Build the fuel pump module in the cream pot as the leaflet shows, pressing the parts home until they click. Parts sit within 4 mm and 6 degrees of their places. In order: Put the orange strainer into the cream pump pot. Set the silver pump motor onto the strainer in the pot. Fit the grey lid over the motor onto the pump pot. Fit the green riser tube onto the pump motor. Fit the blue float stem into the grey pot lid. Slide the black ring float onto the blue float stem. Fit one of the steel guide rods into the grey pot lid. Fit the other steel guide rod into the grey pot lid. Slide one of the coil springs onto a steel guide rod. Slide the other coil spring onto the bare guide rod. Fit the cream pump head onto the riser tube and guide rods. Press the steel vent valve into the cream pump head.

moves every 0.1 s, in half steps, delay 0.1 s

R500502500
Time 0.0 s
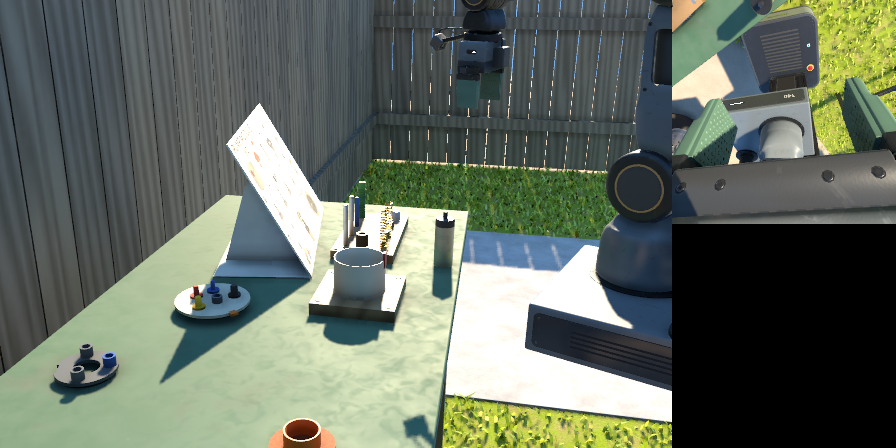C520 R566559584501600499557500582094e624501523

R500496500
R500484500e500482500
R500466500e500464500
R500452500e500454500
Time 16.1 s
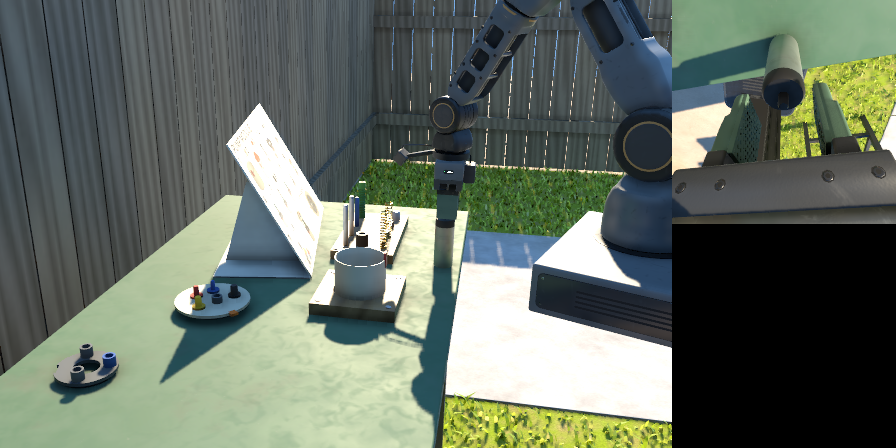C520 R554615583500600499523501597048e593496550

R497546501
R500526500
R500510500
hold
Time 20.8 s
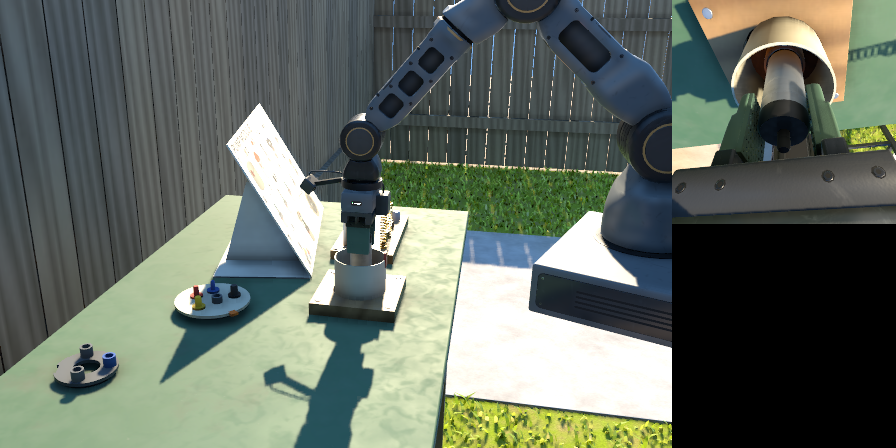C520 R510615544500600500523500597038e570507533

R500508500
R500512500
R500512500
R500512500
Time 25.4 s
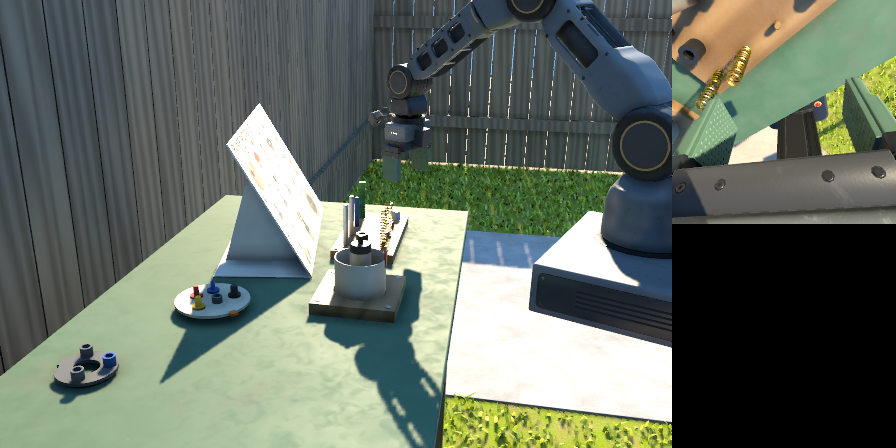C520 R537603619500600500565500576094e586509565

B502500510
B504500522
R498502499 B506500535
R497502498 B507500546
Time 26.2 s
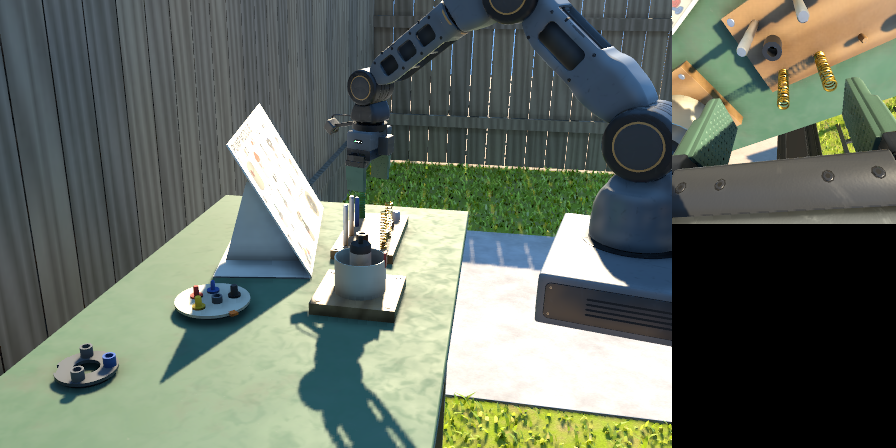C520 R514603598500600500548500588094e574509557

B513501580
B513501583
R500502500500498500500 B513501583
R500502500 B514501582
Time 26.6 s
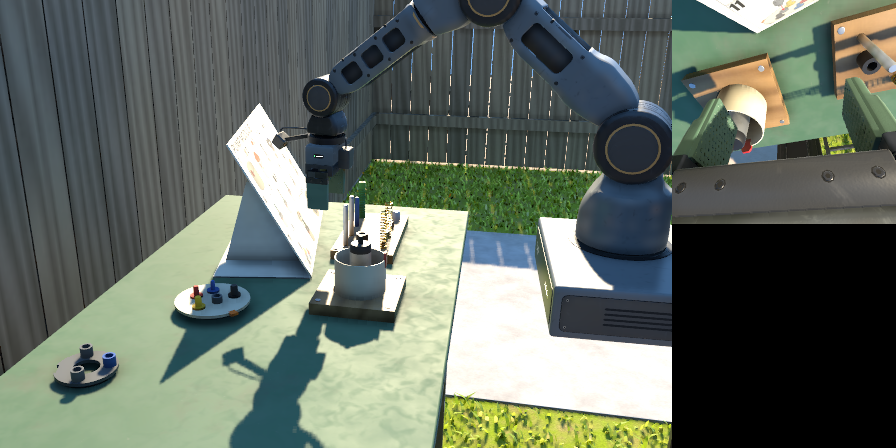C520 R493603570500600500527500596094e561509544

B513501579
B512501574
B511501567
B510501559
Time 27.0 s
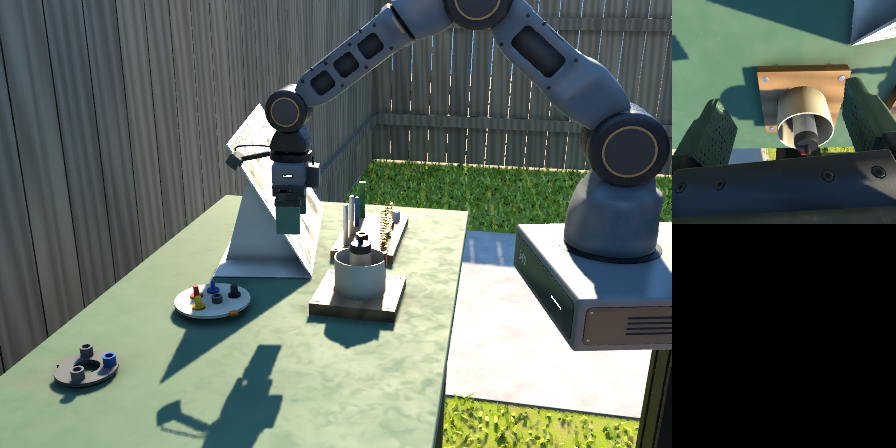C520 R479603539500600500504500600094e551509529

B508501549
R501502503 B506501539
B505500527
B503500516
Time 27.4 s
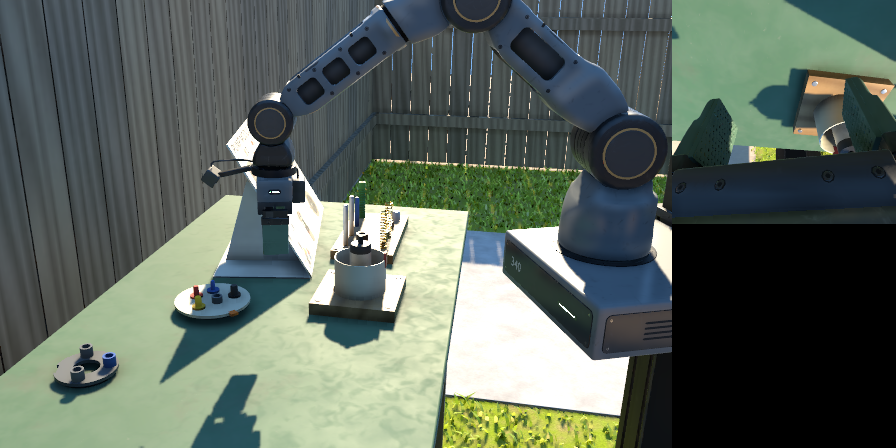C520 R475603520500600500490500600094e547509517

R501502503500502500500
R501502503
hold
hold
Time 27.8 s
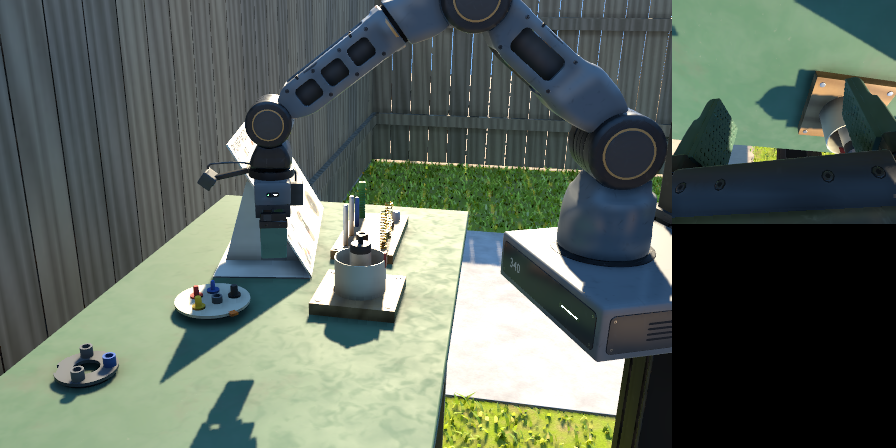C520 R474603517500600500490500599094e546509515

hold
hold
B506500506
B518500517
B533501532
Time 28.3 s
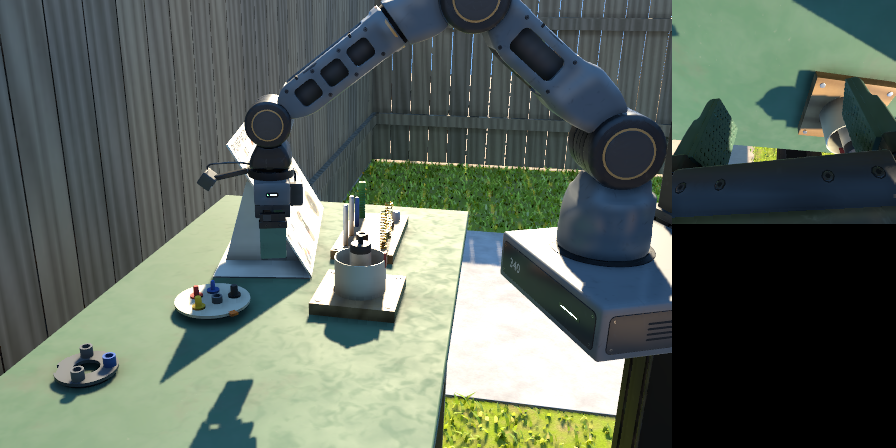C520 R474603517500600500489500599094e545509515

B545502544
R498504496 B555503553
B561503557
B563503559
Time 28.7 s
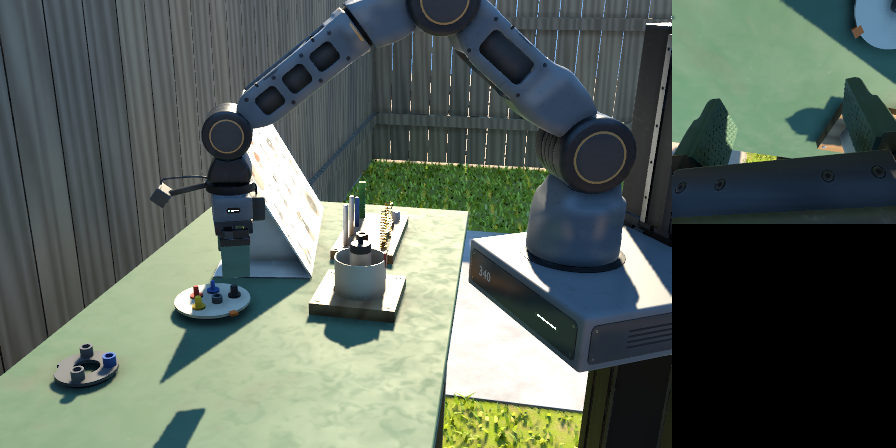C520 R458603495500600500478500597094e530509502

B560503556
B553503551
B542502540
B529501526
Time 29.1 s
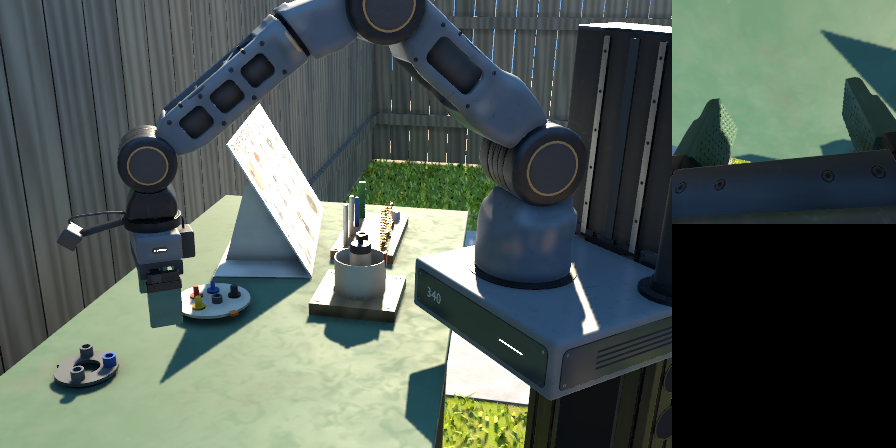C520 R440604460500600501462499592094e510509481

B514501511
R502496515
hold
hold
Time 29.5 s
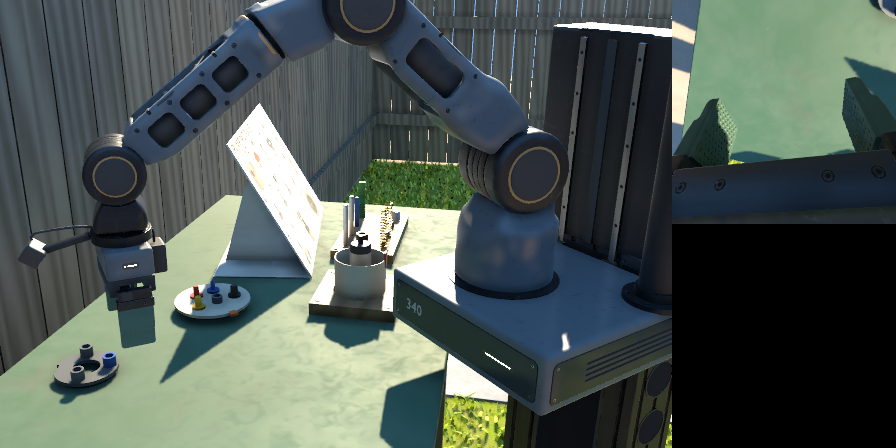C520 R435603451500600500458499591094e505508475

hold
hold
hold
hold
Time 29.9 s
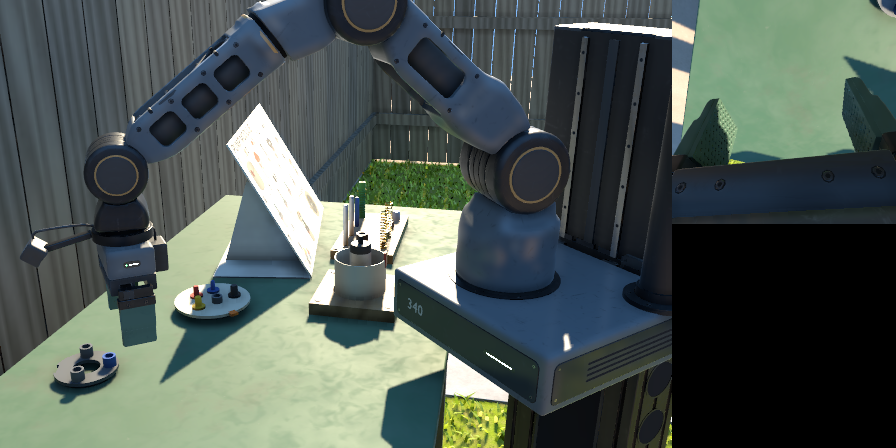C520 R435603452500600500458500591094e505508475

R491514518500504500500
R477528535500508500500
R458544559498514499500
R446556574498520499500
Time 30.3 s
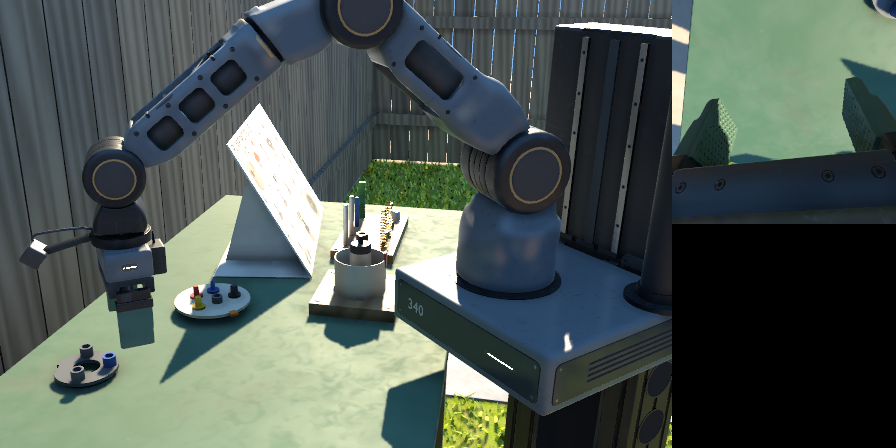C520 R433606454500600501460499592094e503510476

R439566585500522500500
R438568586500520500500
R441564586499518502500
R445558579499514502500
